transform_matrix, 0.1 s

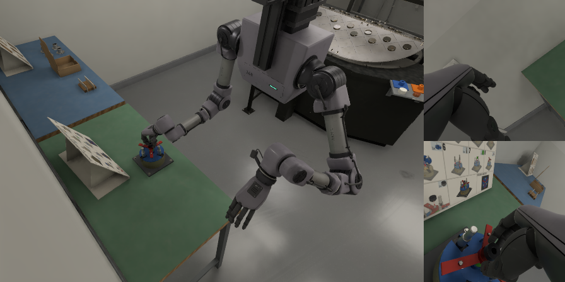R 403 -395 142, -1 -2 -100, 28 -96 1, 31, tips 16 23 125, 22 69 126, 5 69 126, -12 42 57, -28 40 52. L 440 270 410, 0 0 -100, -100 0 0, 96, tips 15 12 123, 26 -105 124, 5 -106 125, -16 -106 122, -40 -102 103. Base. Camera 845 500 1193, -49 -48 -72, -74 67 5
right matrix: 0.959 0.283 -0.006 0.403 0.283 -0.959 -0.017 -0.395 -0.011 0.014 -1.000 0.142; gripper: 0.031; thumb: 0.016 0.023 0.125; index: 0.022 0.069 0.126; middle: 0.005 0.069 0.126; ring: -0.012 0.042 0.057; little: -0.028 0.040 0.052
left matrix: -0.001 -1.000 -0.002 0.440 -1.000 0.001 -0.001 0.270 0.001 0.002 -1.000 0.410; gripper: 0.096; thumb: 0.015 0.012 0.123; index: 0.026 -0.105 0.124; middle: 0.005 -0.106 0.125; ring: -0.016 -0.106 0.122; little: -0.040 -0.102 0.103
base: 0.000 0.000 0.000

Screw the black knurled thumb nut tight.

right matrix: 0.701 0.713 0.014 0.402 0.713 -0.701 -0.013 -0.395 0.001 0.019 -1.000 0.144; gripper: 0.029; thumb: 0.015 0.025 0.125; index: 0.022 0.068 0.126; middle: 0.005 0.068 0.126; ring: -0.012 0.041 0.062; little: -0.027 0.038 0.058
left matrix: 0.000 -1.000 0.000 0.440 -1.000 0.000 -0.001 0.269 0.001 0.000 -1.000 0.410
